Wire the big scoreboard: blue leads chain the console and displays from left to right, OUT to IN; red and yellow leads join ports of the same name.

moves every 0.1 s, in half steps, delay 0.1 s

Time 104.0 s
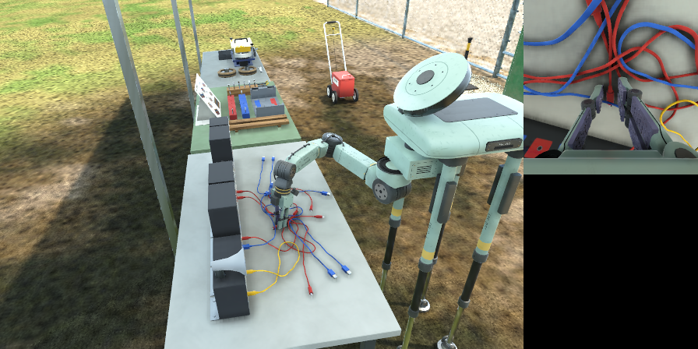C532 R497739536486598489559500420023e562691612

hold
hold
hold
hold
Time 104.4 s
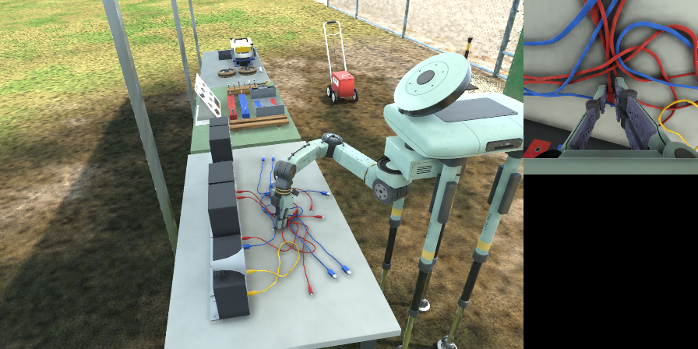C532 R498739536486598489559499420013e562692612

hold
hold
hold
R498516500
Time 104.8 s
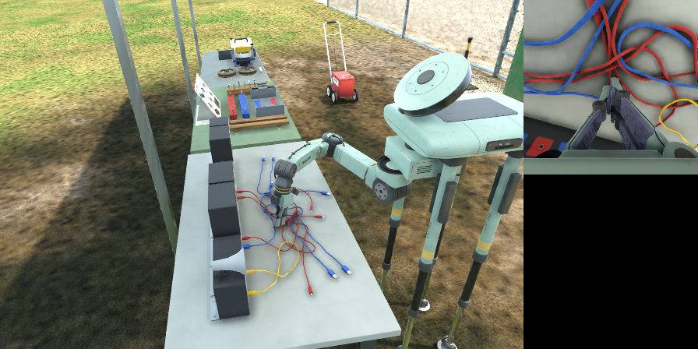C532 R498738537485598489559500419000e563692613

hold
hold
hold
R498502500500500500500
hold
